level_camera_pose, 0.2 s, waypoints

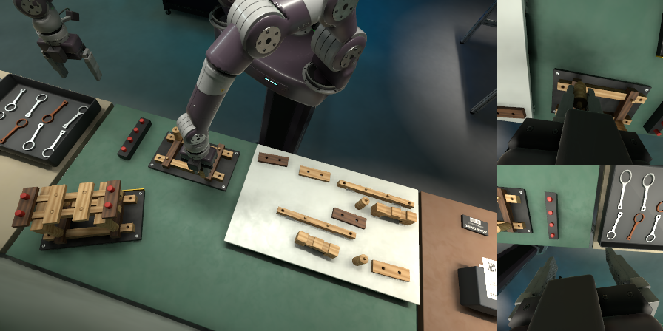R -490 595 629, 0 100 0, -100 0 4, 94. L -109 743 378, 0 100 0, -96 0 29, 25. Base. Camera 819, 5 88 47, 100 -5 0
R377649407500600500400500504094 L473686345500600500404500529025 B500500500

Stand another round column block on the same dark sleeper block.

R378649407 L461685351499600500404500529017
